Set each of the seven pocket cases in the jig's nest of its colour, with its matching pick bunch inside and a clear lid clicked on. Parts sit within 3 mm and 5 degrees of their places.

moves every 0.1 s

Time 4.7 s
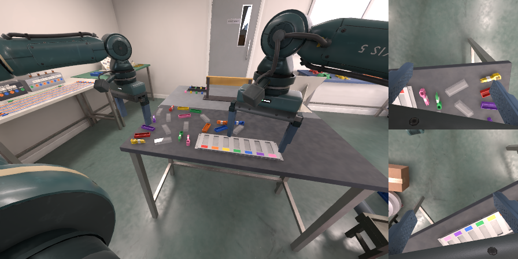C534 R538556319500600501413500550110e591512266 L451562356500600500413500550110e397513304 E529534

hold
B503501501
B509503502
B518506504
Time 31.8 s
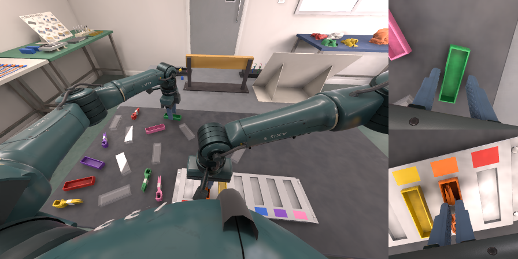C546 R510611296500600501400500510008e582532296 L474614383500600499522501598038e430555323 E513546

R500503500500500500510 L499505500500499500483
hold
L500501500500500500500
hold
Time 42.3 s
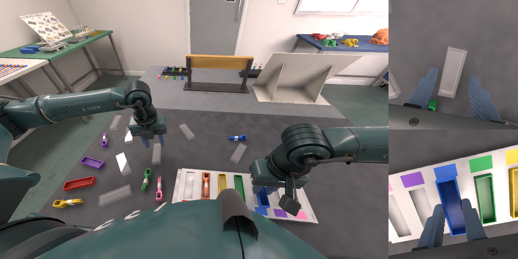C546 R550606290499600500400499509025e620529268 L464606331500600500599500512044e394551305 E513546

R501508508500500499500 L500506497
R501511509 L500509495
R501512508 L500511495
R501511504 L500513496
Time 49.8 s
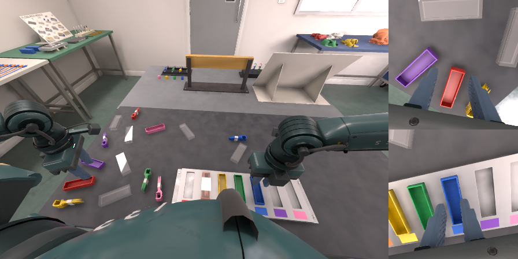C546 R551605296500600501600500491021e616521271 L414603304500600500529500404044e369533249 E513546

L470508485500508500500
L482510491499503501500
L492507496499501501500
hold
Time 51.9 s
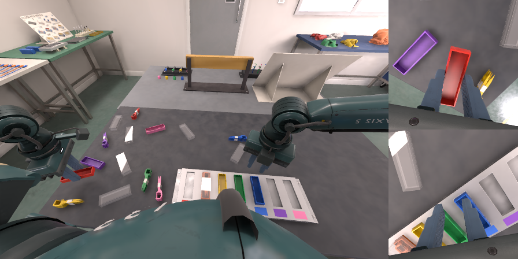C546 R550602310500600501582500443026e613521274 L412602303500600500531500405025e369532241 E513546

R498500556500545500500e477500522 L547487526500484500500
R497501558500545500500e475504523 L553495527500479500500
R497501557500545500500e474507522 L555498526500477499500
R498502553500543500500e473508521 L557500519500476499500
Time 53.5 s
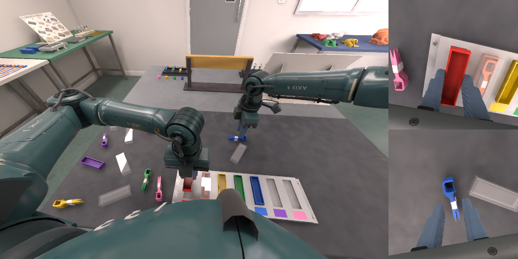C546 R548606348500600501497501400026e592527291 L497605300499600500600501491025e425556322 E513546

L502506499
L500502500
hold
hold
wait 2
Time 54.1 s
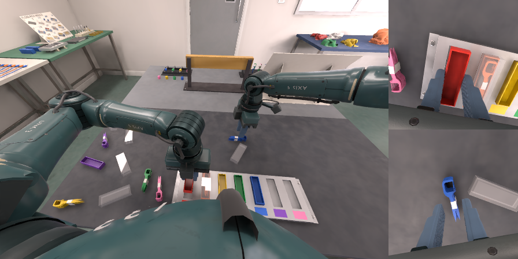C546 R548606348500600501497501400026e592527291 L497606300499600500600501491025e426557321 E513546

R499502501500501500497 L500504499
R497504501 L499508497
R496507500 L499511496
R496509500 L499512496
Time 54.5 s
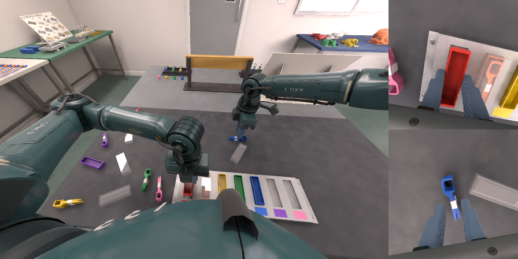C546 R547608348500600500496500400023e591528292 L496610298499600500600501491025e426559321 E513546

R497510501500501500500 L500511498
R498509501 L500508500
R499507500 L500506500
R500506500 L500505500
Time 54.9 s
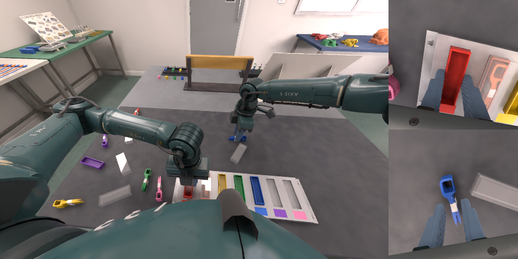C546 R546611348500600500495500400023e590530293 L496613298499600500600501491025e425561320 E513546

R500505500 L500503500499500500500
R500504500500500500477 L500502500499500500510
L500501500500500500509
hold
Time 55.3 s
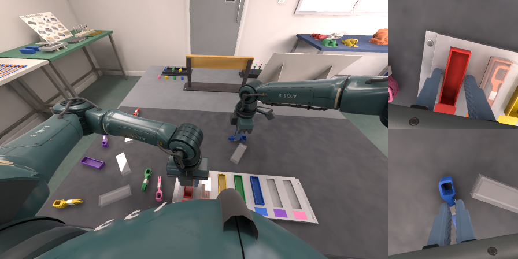C546 R546613348500600500495500400008e590531293 L496614298499600499600501491034e425561320 E513546

hold
R499499500 L500498500
R499492500 L500490500
R500483499500499500500 L498481502500500500510
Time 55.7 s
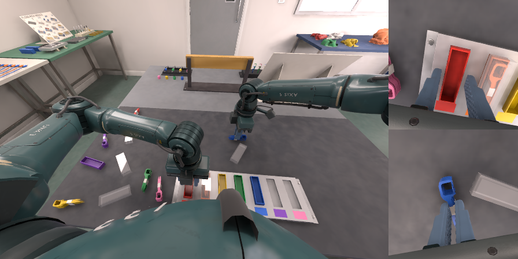C546 R546611348500600500495500400008e590530293 L496611298499600499600500491034e425560320 E513546

R501474494500496500500 L487476511500499500500
R502470487500491501500 L475476522
R503474473500480500500 L463484532500499500500
R503483461500469500500 L456493537500499500500e449484477
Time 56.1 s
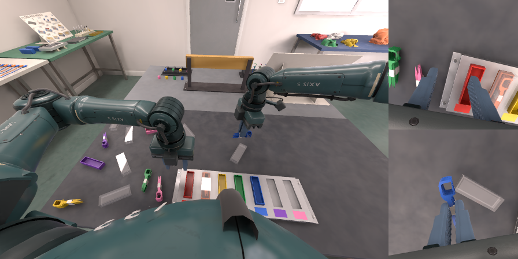C546 R547600340500600501518501402008e595523288 L484603309500600499600500492044e413554317 E513546

R504491454500463500500 L453499540500498500500
R505497452499460500500 L453500541500497500500
R505500452499459500500 L453501541500497500500
R504500452499459500500 L453500540501497501500
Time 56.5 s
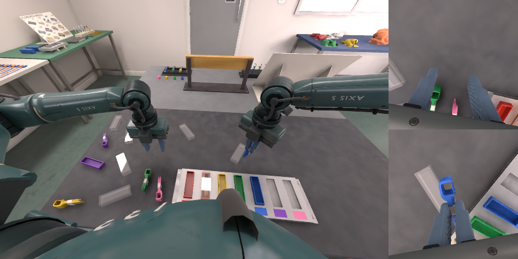C546 R549598319500600501570501428008e607520279 L464603327500600499600500497044e394549305 E513546

R504500452500459500500 L453500540501498501500
R504501453500460500500e519498480 L453500540500498500500
R504503458499464500500e515499483 L453501540500497500500
R503505464499469500500e512501487 L452501541501497501500
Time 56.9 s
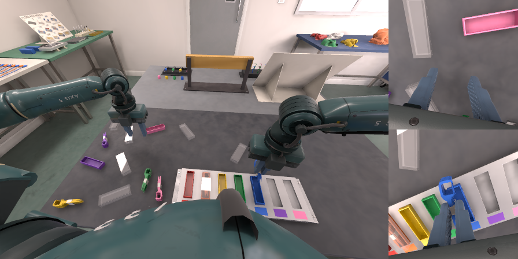C546 R550598302500600501596500472008e615519271 L446602342501600499600499500044e386547297 E513546

R502508475499480500500e509502492 L453500541501497501500
R501510485499491501500 L453500541
R501509493 L453500540500498501500
R500506498500500500500 L454500540501497501500
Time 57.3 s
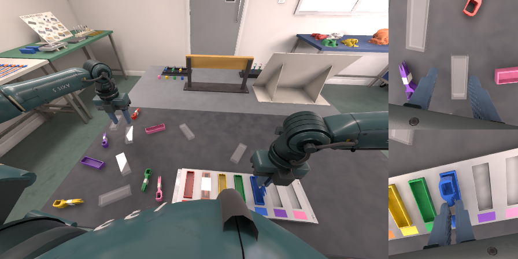C546 R551603294499600500600501491008e617521269 L422603361500600499600500504044e385546296 E513546

R500503500 L457502538
L461504535501499500500
L473508526
L484510516
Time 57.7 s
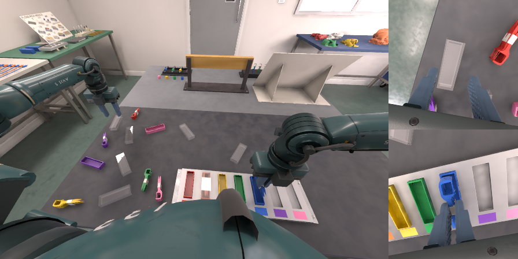C546 R551603294500600500600500491008e617521269 L408605373501600499600499506044e390547301 E513546

L493508507
L499503502500500501500
hold
hold
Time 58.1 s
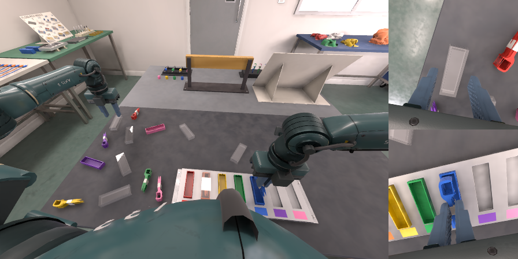C546 R551603294500600500600500491008e617521269 L407607375500600499600500506044e391548303 E513546

hold
hold
R500503499 L500503499500499500496
R500506498 L501506498
R500509498 L501509497e498498498
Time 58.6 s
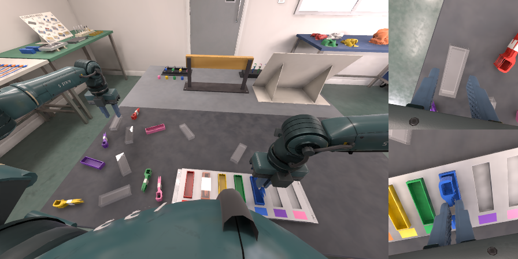C546 R551604294499600500600501491008e617522269 L407608375500600499600500507040e391548302 E513546

R500510498500501499500 L501511496
R500511498 L501512497
R499511499 L500513498
R500510500 L500511499
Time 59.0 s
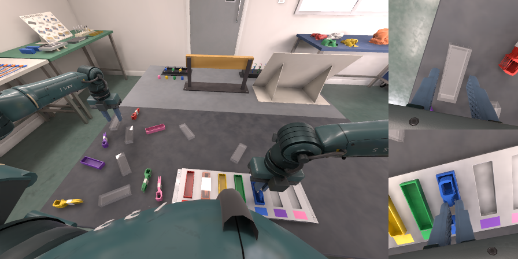C546 R551608293500600500599500490008e616524271 L407612374500600499600500507040e390548302 E513546

R500508500 L501508499
R500505500 L501506500
R500502500500500500510 L500504500500500501481
R500501500 L499503500
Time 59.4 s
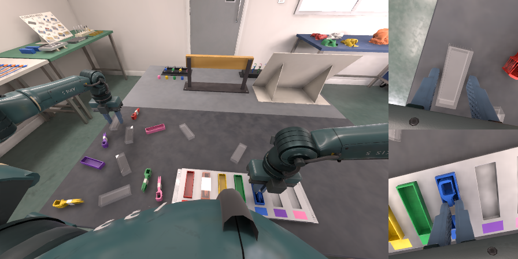C546 R551611293500600500599500490010e616526272 L407616373500600499600500507040e391549302 E513546

L500501500
hold
R500498500 L500498500
R500490500 L500491500
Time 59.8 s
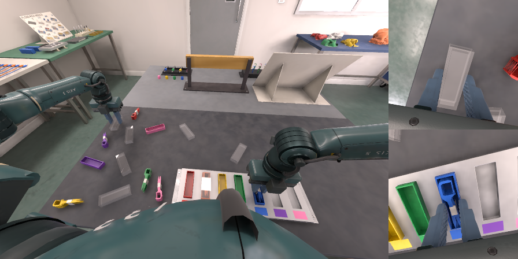C546 R551611293500600500599500490018e616526272 L407616373499600499600501507030e391549302 E513546

R501481503500500500526 L502481499
R505479520500504500500 L510471495
R509482538500509500500e498490500 L520466489
R512489552500515500500e493494507 L534475482
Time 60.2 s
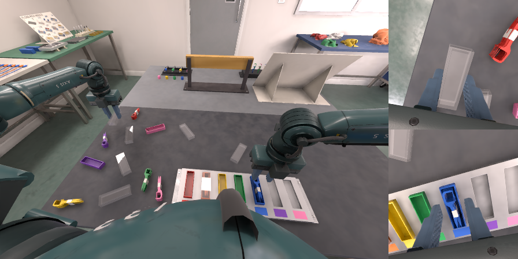C546 R552604299500600500599500485033e616522270 L410606372499600500600501507030e389546300 E513546

R514496559500520500500e489501513 L546487475500501499500
R515500561500522500500e486505517 L552495472
R515501561500522500500e482506520 L553499472499501499500
R514501559500522500500 L554501471499502499500
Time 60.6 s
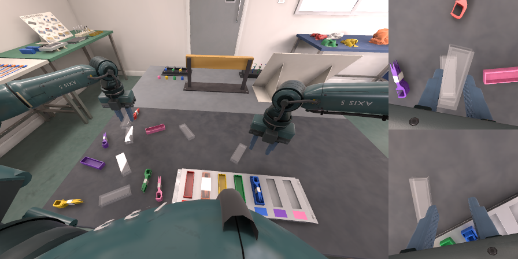C546 R559602328500600499589500454044e610523277 L432601360499600500600501505030e388545300 E513546

R513501554501521499500 L554501471
R510500541501514499500 L553500471499502500500
R507500527501507500500 L553500472499502500500
R503501513 L553500472500502499500
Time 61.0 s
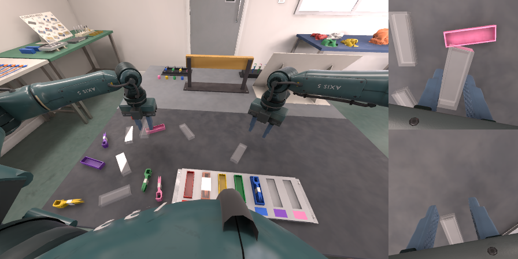C546 R564602346500600500576500436044e603527284 L455601347499600500600501503030e394547306 E513546

R501501505 L553500471500502499500
R500500501 L553500471500502499500e530502522
L553501472500502500500
L553500472500502500500
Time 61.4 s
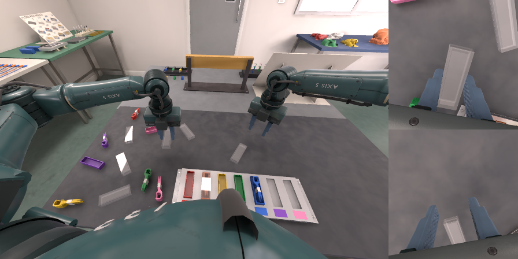C546 R564602347500600500576500435044e602527285 L478601335499600500600501500030e407549315 E513546

L553500471499502499500
L552500471499502499500
L552501472500502500500
L553501472500502500500
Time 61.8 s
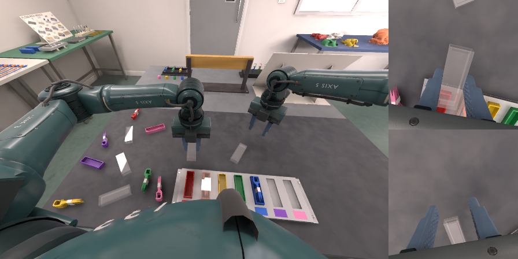C546 R564602347500600500576500435044e602527285 L498601324500600499600500497030e427552323 E513546

L553500472500502500500
L552499471500502499500
L552500471500502499500
L552500472500502499500
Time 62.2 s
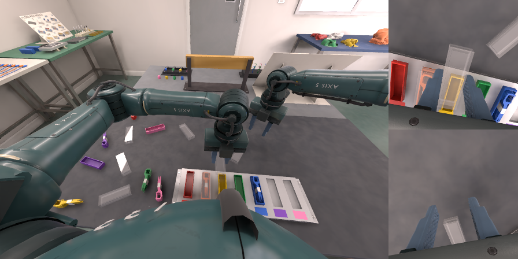C546 R564602347500600500576500435044e602527285 L521601311499600500600501494030e452553325 E513546

L552500472501502499500
L549501474
L544503476500501500500
L532505483
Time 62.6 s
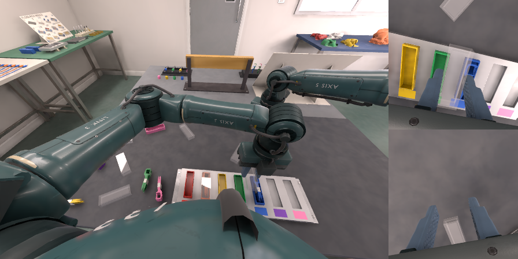C546 R564602347500600500576500435044e602527285 L543601300499600500600501492030e475553320 E513546

L520507489
L509507496500500499500
L503505499
L500503500
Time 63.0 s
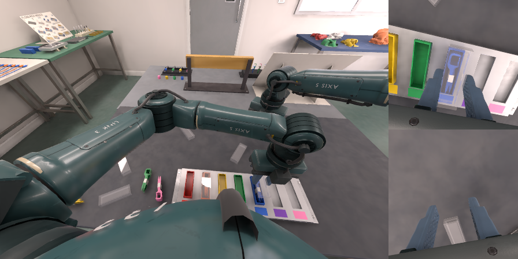C546 R564602347500600500576500435044e602527285 L551604295499600500600501491030e480554317 E513546

hold
hold
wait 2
L500501498
L499503496
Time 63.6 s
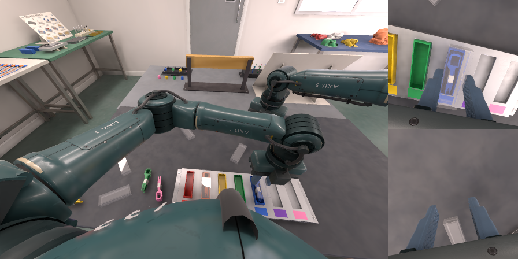C546 R564602347500600500576500435044e602527285 L551605295500600500600500491030e480554317 E513546

L499505495
L499507495
L499509496
L499510498
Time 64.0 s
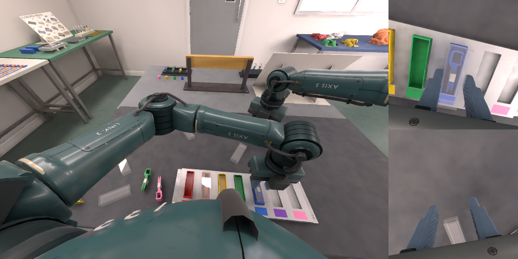C546 R564602347500600500576500435044e602527285 L550608293500600500600500491030e480556317 E513546

L500510500
L500509501
L500508500
L500508500
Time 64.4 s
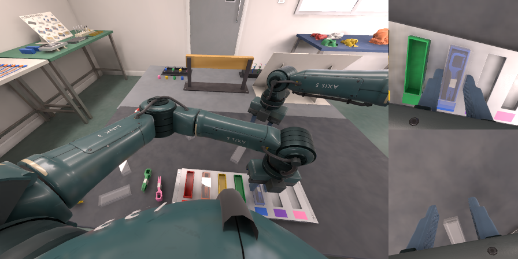C546 R564602347500600500576500435044e602527285 L550611293500600500600500491030e480558316 E513546

L500509500
L500511500
hold
L500509500
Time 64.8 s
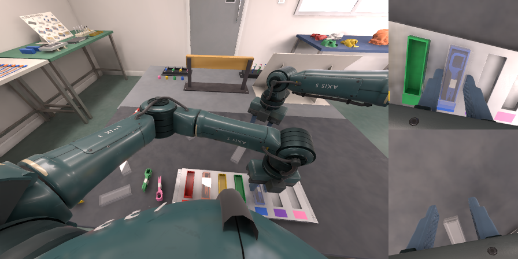C546 R564602347500600500576500435044e603527285 L551612293500600500600500491030e480558316 E513546

L500505500
L500501500500500500510
L500500500500500500508
hold
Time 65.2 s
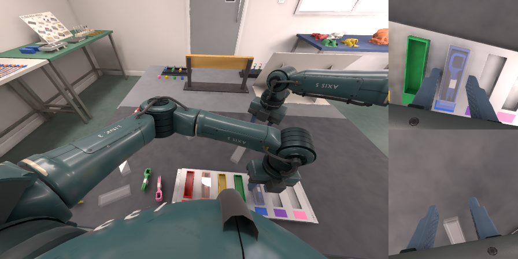C546 R564602347500600500576500435044e602527285 L550612293499600500600501491038e480558316 E513546

hold
L500498500
L500491500
L498482502500500500506
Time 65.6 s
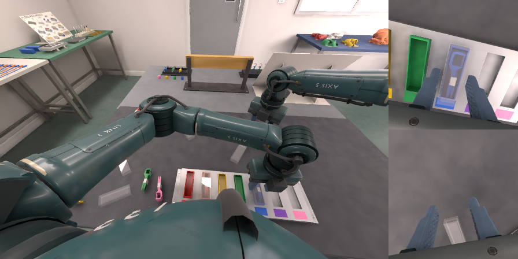C546 R564602347500600500576500435044e602527285 L550609293499600500600501491038e480557316 E513546

L486479511
L472481523
L460488533
L455495537500501500500
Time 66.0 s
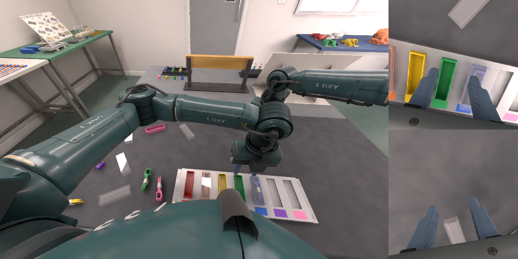C546 R564602347500600500576500435044e602527285 L537602304500600500600500491044e468553322 E513546

L452500538
L452500538
L453500539500501501500
L453500539500502501500
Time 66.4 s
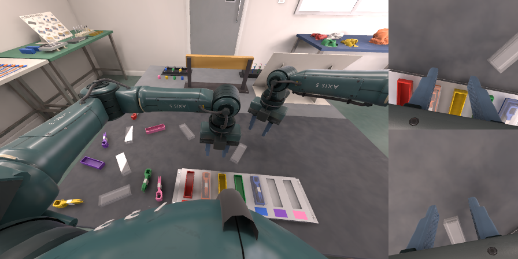C546 R564602347500600500576500435044e602527285 L516602321500600500599500489044e445552325 E513546

L452500539
L452500539500501500500
L453500539500502500500
L453501538
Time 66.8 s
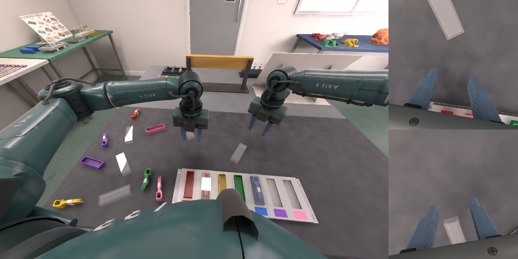C546 R564602347500600500576500435044e602527285 L496602338500600500599500487044e425550322 E513546

L452501539500501501500
L452500539
L452500539500501500500
L452500539501502500500
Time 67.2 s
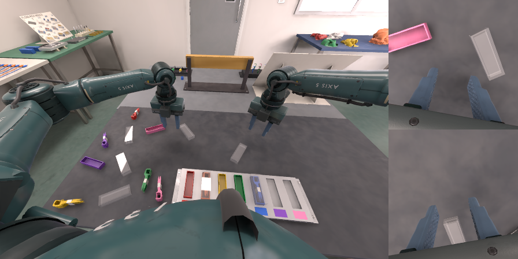C546 R564602347500600500576500435044e602527285 L477602353500600499599500486044e412549318 E513546

L452500539
L453500538500501501500
L453500538500501501500
L452500539501502500500
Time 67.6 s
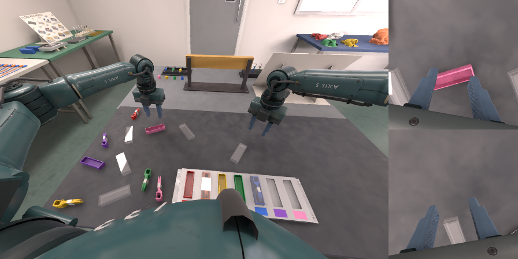C546 R564602347500600500576500435044e602527285 L454603371500600499599500483044e406548315 E513546

L452499539
L453500538500501501500
L456501537500501501500
L460503533
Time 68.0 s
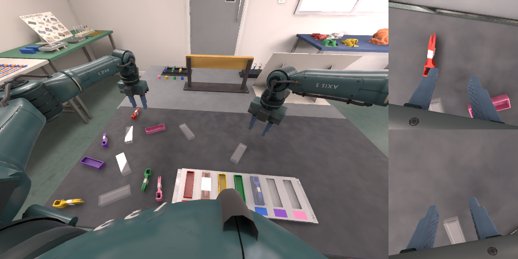C546 R564602347500600500576500435044e602527285 L436603386500600499598500482044e409547317 E513546

L471505524
L482508515
L493507508
L498506503
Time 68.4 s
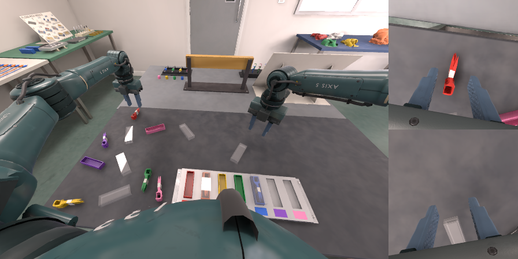C546 R564602347500600500576500435044e602527285 L427606393500600499598499482044e416547320 E513546

hold
L501501500
hold
hold
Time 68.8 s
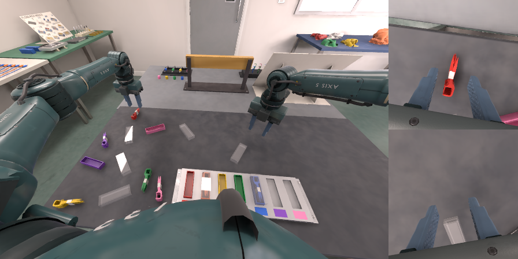C546 R564602347500600500576500435044e602527285 L427606393500600500598500482044e416547320 E513546

L499505498500500500479
L499510495
L499514495
L499515496
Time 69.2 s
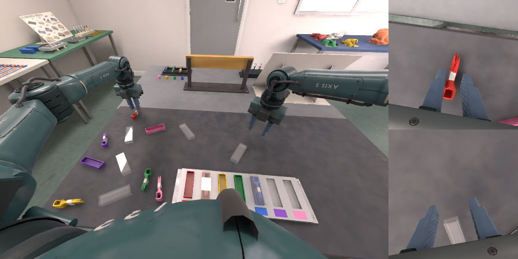C546 R564602347500600500576500435044e602527285 L427611392500600500598500482023e414549319 E513546

L499513498
L500509499500500500477
hold
hold
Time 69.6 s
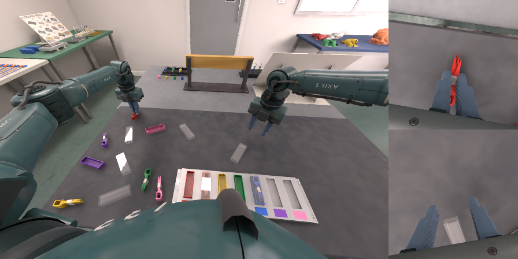C546 R564602347500600500576500435044e602527285 L427614391500600500598500482008e413551318 E513546

L500500500
R499500500 L500499500
R493500501 L500491500
R485500502 L500481500
R475500503 L502473496500503500500
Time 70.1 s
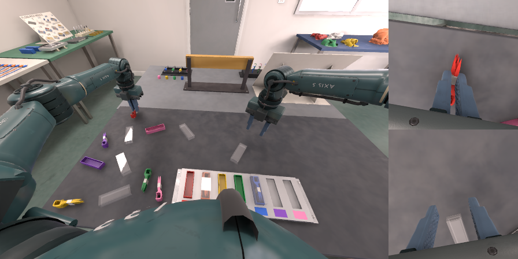C546 R561602347500600500576500435044e601527286 L427610391500600500598500482008e413549318 E513546

R466500505 L506472490500507500500
R457501506 L513476481500515500500
R453501506 L518484473499524500500
R455500506 L521491468499534500500
